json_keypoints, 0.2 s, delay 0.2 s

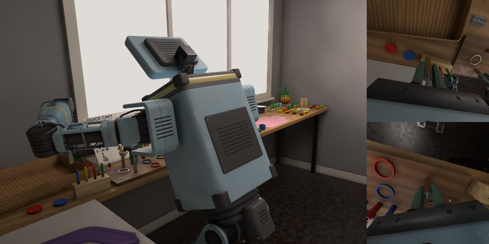R 462 53 80, 0 0 -100, -46 89 1, 19. L 522 347 200, 0 0 -100, -2 -100 0, 19. Base. Camera -692 778 584, 71 -67 -22, -69 -72 -4
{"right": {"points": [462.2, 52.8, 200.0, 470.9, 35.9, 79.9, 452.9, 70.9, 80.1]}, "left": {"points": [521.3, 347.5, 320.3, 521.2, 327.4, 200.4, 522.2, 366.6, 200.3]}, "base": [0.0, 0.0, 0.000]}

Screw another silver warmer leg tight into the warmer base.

{"right": {"points": [462.3, 50.7, 200.0, 473.2, 29.7, 79.7, 450.5, 74.9, 80.4]}, "left": {"points": [521.4, 347.2, 320.6, 521.4, 331.1, 200.6, 522.2, 362.5, 200.5]}, "base": [-0.1, 0.0, 0.000]}
